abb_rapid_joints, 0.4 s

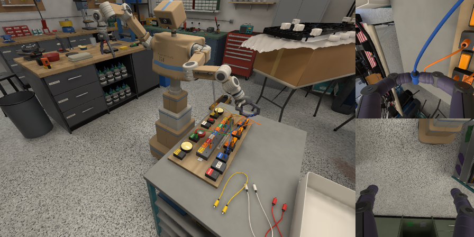R joints 147 10 -146 66 -85 64 31, 430 -290 1224, 2 0 -100, 0 100 0, 126, tips 0 -74 146, 0 74 147. L joints 84 10 80 89 58 2 -93, 248 755 1021, -22 65 -72, -3 -75 -66, 8, tips 0 13 129, 0 -11 130. Torso joints 527. Base. Camera 1089 846 1551, -64 -48 -60, -60 80 0
T_ROB_R: MoveAbsJ [147.4,9.6,-145.8,66.5,-84.7,64.0,31.1], vmax, fine, tool0;
T_ROB_R: g_MoveTo 126.1;
T_ROB_R: Set_thumb [0.0,-74.4,146.1];
T_ROB_R: Set_index [0.0,73.7,146.7];
T_ROB_L: MoveAbsJ [84.4,9.6,80.4,88.6,57.7,2.0,-93.4], vmax, fine, tool0;
T_ROB_L: g_MoveTo 7.9;
T_ROB_L: Set_thumb [0.0,13.3,129.4];
T_ROB_L: Set_index [0.0,-11.1,130.4];
Set_torso [526.7];
Set_base [0.0,0.0,0.0];

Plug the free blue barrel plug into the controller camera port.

T_ROB_R: MoveAbsJ [147.4,9.7,-145.7,66.6,-84.7,63.9,31.2], vmax, fine, tool0;
T_ROB_R: Set_index [0.0,73.6,146.7];
T_ROB_L: MoveAbsJ [85.5,0.4,84.0,92.7,51.4,7.4,-64.5], vmax, fine, tool0;
T_ROB_L: g_MoveTo 0.0;
T_ROB_L: Set_thumb [0.0,-5.4,116.2];
T_ROB_L: Set_index [0.0,18.0,106.3];
Set_base [-0.1,-0.1,0.0];
